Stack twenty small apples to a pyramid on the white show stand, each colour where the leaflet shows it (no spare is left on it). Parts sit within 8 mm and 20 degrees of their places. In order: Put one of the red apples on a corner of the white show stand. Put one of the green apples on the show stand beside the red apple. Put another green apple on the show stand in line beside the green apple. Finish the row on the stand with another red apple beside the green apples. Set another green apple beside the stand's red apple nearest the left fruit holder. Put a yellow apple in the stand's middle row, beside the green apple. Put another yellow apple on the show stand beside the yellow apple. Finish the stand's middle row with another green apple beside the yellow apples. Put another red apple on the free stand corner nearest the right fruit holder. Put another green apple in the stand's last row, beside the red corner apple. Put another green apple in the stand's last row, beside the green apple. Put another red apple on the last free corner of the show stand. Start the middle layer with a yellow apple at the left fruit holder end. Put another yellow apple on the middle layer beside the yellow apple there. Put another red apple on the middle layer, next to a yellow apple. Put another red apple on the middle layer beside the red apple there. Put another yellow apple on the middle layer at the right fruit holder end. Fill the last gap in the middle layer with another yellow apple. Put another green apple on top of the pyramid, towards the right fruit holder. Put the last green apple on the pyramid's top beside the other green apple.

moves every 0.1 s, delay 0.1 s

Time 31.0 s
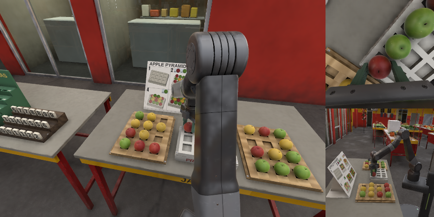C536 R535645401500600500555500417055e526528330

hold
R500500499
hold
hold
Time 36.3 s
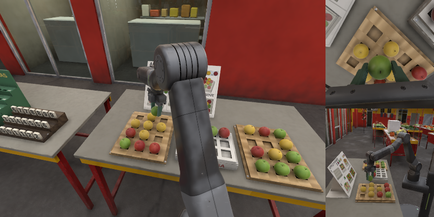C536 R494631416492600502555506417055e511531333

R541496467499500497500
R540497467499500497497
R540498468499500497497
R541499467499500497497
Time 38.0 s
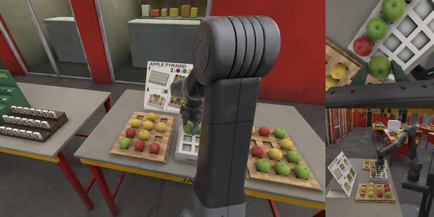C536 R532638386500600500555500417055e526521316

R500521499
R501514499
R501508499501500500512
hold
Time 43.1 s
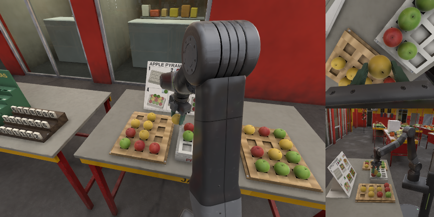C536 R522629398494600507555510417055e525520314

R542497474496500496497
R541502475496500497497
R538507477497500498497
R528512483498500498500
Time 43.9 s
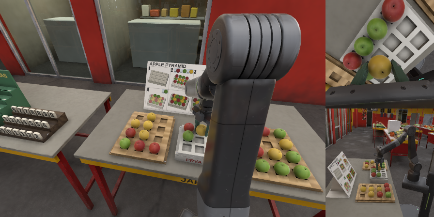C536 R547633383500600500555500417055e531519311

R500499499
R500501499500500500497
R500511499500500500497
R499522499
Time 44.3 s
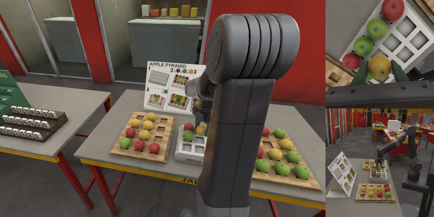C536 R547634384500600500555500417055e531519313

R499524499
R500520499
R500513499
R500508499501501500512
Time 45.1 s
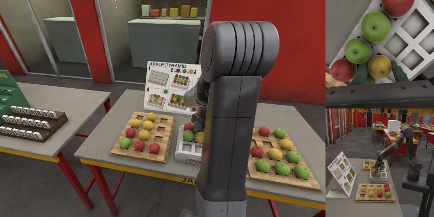C536 R546646384500600500555500416067e531522319

hold
R500498499
R500487499
R498475501
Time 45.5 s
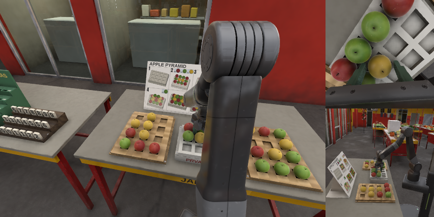C536 R546643383500600500555500416067e531521317

R489467508500500501500
R479465516501500502500
R470474525501500502500
R463486531501500502500
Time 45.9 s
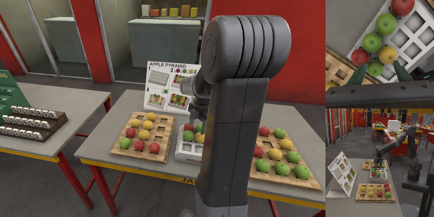C536 R538630391498600502555502416067e528520314

R459495534502500503500
R459500533503500504500
R459504533503500504500
R460507533503500504500
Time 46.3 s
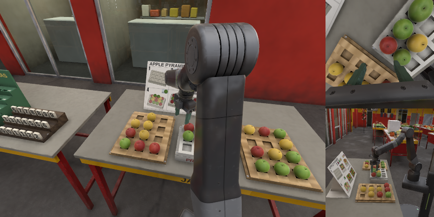C536 R519629406494600505555507416067e522524323

R460509533503500504500
R460510533503500504500
R460512532503500503500
R461513532503500503500
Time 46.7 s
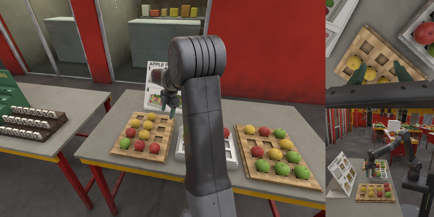C536 R501634421489599508554513417067e514532334

R462514531503500503500
R466515528502500503500
R473515522502500503500
R482513515
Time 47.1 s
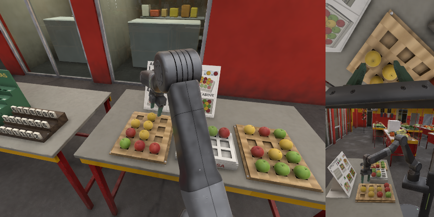C537 R486641433485598510553517417067e507542344

R491507507
hold
hold
hold
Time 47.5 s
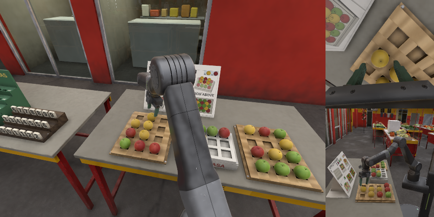C536 R484643435485598511553518417067e506544346

R498511500
R496523501
R496526501500499501500
R498520501
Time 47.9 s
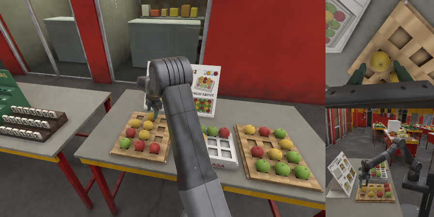C536 R482651436484598511554518418067e504547349

R499513500
R499507500
R499503499
hold
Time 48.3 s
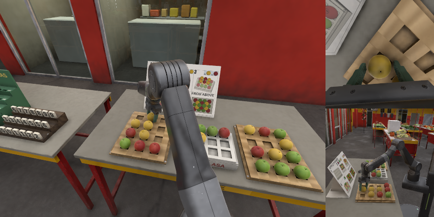C536 R482656436484598511554518418067e503549351

hold
R501499499500500500485
hold
hold
hold
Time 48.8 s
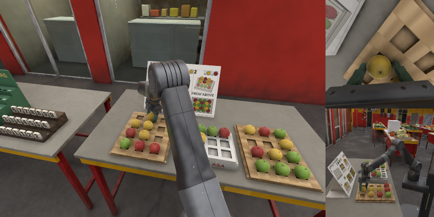C536 R482656436484598511554518418058e503550351

hold
hold
R500497499
R501487498500500500497
R504475496500500500497
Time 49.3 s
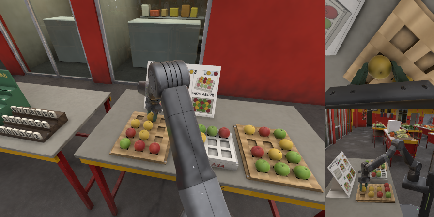C537 R482654436484598511554518418055e504549350

R512466490500500499497
R520462485500500499497
R528466479499500499500
R534473475498500498497
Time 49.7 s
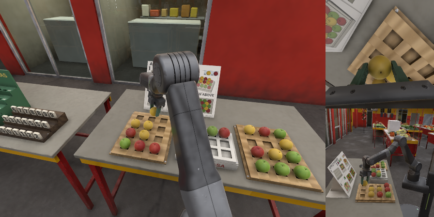C536 R490639431485598510554517418055e510539342

R537479473498500498497
R539483472498500498497
R540487471498500497497
R540489470498500497497
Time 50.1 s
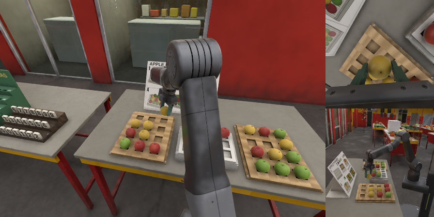C536 R507631419488599508554513417055e518530332

R541491470498500497497
R542493470498500497497
R541494470498500496497
R541495470498500496497
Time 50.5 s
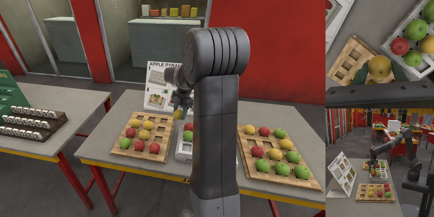C536 R525628406493600505555508417055e525524322

R541497470498500497500
R542498470498500497500
R542500470498500497497
R541502470498500497500
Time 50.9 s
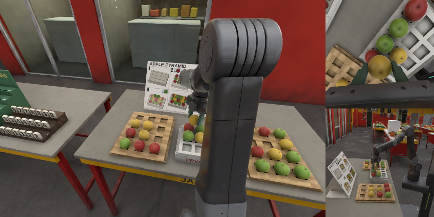C536 R544628393497600503555504417055e531520314

R539504471498500498497
R536506474499500498497
R528510480499500498500
R518512487
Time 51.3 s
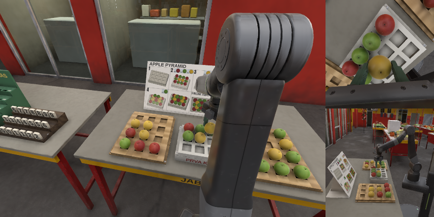C536 R559631382499600501555501417055e535518310

R509508494
hold
hold
hold
hold
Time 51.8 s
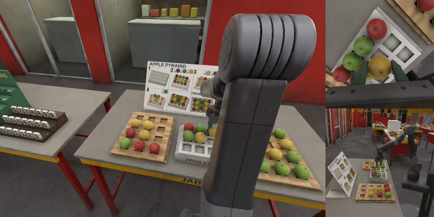C536 R561633381500600500555500417055e536519311

R500500499500500500497
R499500499500500500497
R499500500500500500497
hold
R500499499500500500497
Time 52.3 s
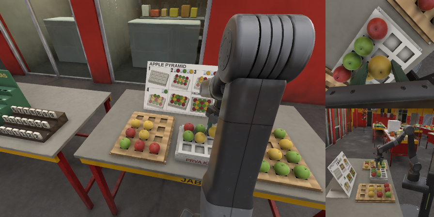C536 R561634381500600500555500417055e536519311

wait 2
R500499499500500500497
R500499499500500500497
hold
R500500499500500500497
R500502499500500500497
R500511499
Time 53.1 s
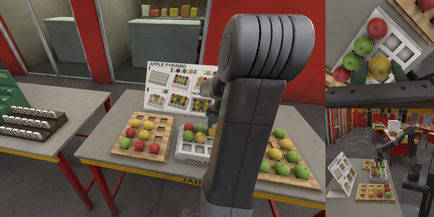C536 R561634381500600500555500417055e536519312

R500521499
R500523499501501500500
R500520499
R500514498
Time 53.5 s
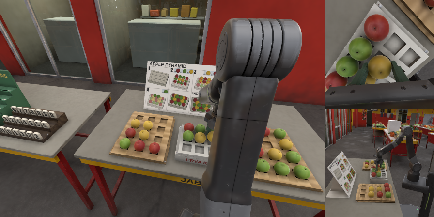C536 R561644381500600500555500416055e537521317

R501508499500500500512
R501503499
R500500499
hold
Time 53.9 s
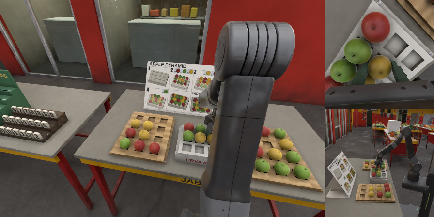C536 R561646381500600500555500416067e537522319

R500497499
R500487499
R503476498
R517473495
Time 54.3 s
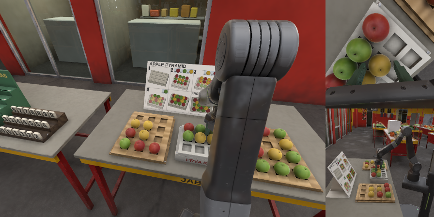C536 R562641380500600500555500416067e537520315

R533478492501500501500
R545489489501500502500
R550497488502500502500
R552502488502500502500
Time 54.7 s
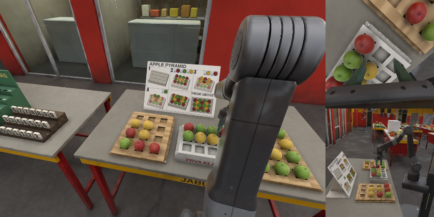C536 R580635376497600503555504416067e543520312

R552503488502500502500
R551504488502500502500
R551504488503500502500
R551504488503500502500
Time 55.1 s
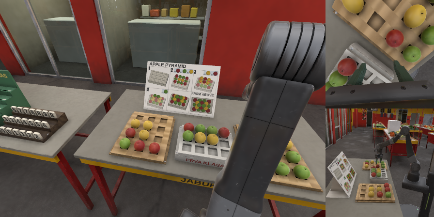C536 R603637371493600506555509417067e555522314

R551503488502500502500
R551503488502500502500
R551503488503500502500
R551503488503500502500
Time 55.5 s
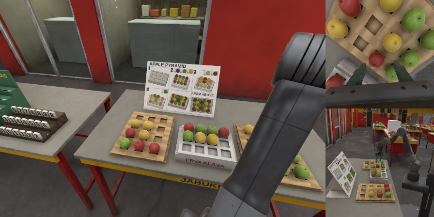C536 R626638366489599510554515417067e569528316

R550504488502500502500
R548505489501500501500
R544506490501500501500
R535508492501500501500
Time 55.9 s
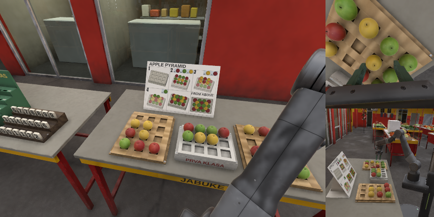C536 R647641361486598513554518418067e583536317

R524509495501501500500
R511506498
hold
hold
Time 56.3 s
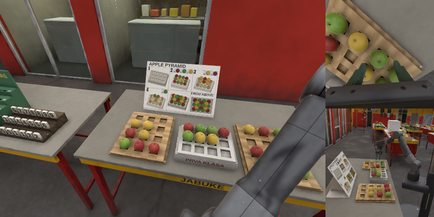C536 R654644360486598514553519418067e589540318

hold
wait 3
R498498500
hold
hold
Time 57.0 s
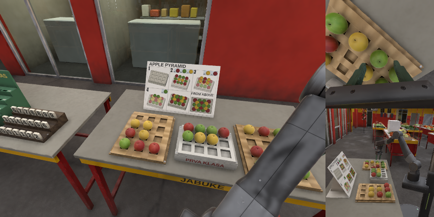C536 R654643360486598514553519417067e588539318

hold
R497511502
R495523504500499500500
R495525504
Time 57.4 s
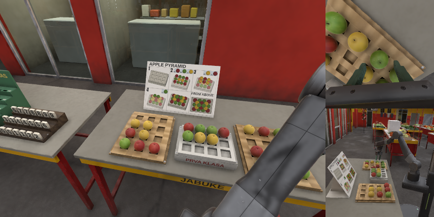C536 R653649361486598514554519418067e590541320

R495520503
R496513502501500499500
R498507501
R498503500
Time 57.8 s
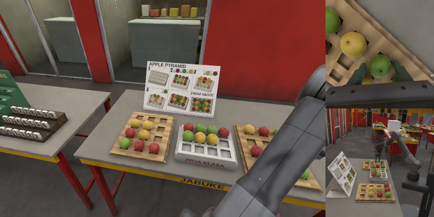C536 R652655362486598514554519418067e591543321

hold
hold
R499499500500500500485
hold
hold
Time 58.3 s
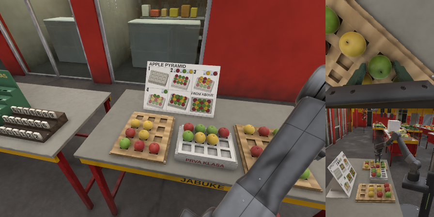C536 R652656362486598514554519418067e591544322

hold
hold
hold
R499497499500500500497
R499487499500500500497
